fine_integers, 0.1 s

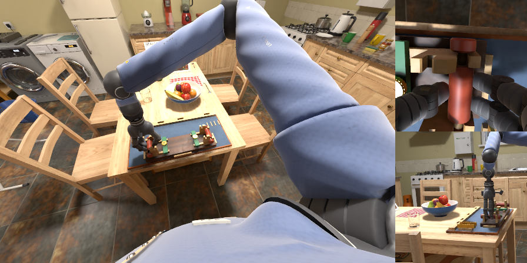R 587 130 87, 0 1 -100, -1 100 1, 23, tips 0 -24 176, 15 21 178, -15 21 178. Base. Camera 132 -22 670, 63 -16 -76, -25 -97 0
58746,12988,8728,79,-31407,-109,2256,0,-2384,17628,1517,2111,17810,-1517,2135,17780,0,0,0

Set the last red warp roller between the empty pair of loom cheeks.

58756,13013,8665,78,-31415,-121,2630,0,-2617,17631,1517,2348,17815,-1517,2379,17784,-4,-2,2
